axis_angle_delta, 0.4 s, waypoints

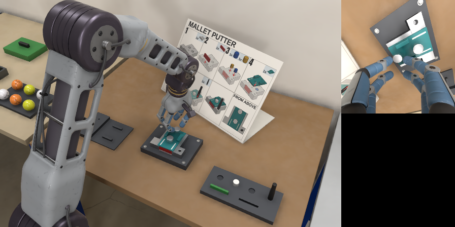R 818 -35 76, 7 13 -99, -88 47 0, 21, tips 19 -18 147, 18 18 147, -18 18 147, -18 -19 146. Base. Camera 108 -421 842, 65 36 -67, 48 -88 -1

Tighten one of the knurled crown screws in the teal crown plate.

position: 0.0 0.0 -0.2; rotation: 0.00 0.04 -1.00 0.7; gripper: 1.3; thumb: 0.0 0.5 0.0; index: 0.0 -0.5 0.0; middle: 0.0 -0.5 0.0; ring: 0.0 0.5 0.0
base: 0.0 0.0 0.0
